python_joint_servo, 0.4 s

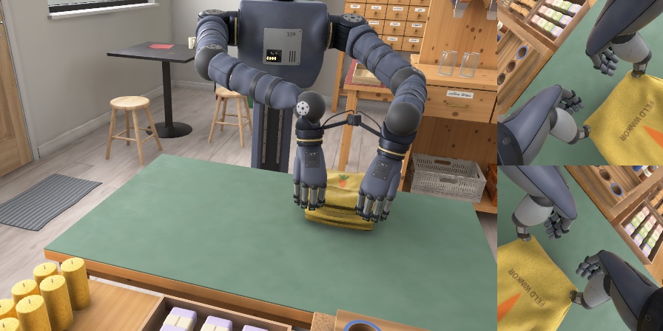R joints 82 0 -96 54 78 -69 58, 613 58 94, -39 8 -92, 92 1 -40, 34, tips 15 22 125, 21 72 125, 4 72 126, -13 72 122, -28 74 109. L joints 71 22 -67 51 73 -77 -9, 654 181 94, -37 15 -92, -75 53 39, 35, tips 15 -22 124, 21 -72 125, 4 -72 125, -13 -73 122, -28 -74 109. Torso joints 695. Base. Camera 1490 -128 583, -90 2 -43, 1 100 3
right.servo_j([1.428, 0.008, -1.678, 0.935, 1.356, -1.204, 1.015])
right.gripper.move(0.034)
right.move_thumb(0.015, 0.022, 0.125)
right.move_index(0.021, 0.072, 0.125)
right.move_middle(0.004, 0.072, 0.126)
right.move_ring(-0.013, 0.072, 0.122)
right.move_little(-0.028, 0.074, 0.109)
left.servo_j([1.233, 0.390, -1.170, 0.890, 1.282, -1.349, -0.149])
left.gripper.move(0.035)
left.move_thumb(0.015, -0.022, 0.124)
left.move_index(0.021, -0.072, 0.125)
left.move_middle(0.004, -0.072, 0.125)
left.move_ring(-0.013, -0.073, 0.122)
left.move_little(-0.028, -0.074, 0.109)
torso.move(0.695)
base.move(0.000, 0.000, 0.000)

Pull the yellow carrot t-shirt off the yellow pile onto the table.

right.servo_j([1.474, 0.073, -1.697, 1.105, 1.264, -1.170, 1.127])
right.gripper.move(0.036)
right.move_index(0.021, 0.071, 0.125)
right.move_little(-0.028, 0.075, 0.109)
left.servo_j([1.225, 0.487, -1.159, 1.051, 1.314, -1.279, -0.123])
left.move_thumb(0.015, -0.021, 0.124)
left.move_middle(0.004, -0.071, 0.125)
left.move_ring(-0.013, -0.072, 0.122)
left.move_little(-0.027, -0.074, 0.109)
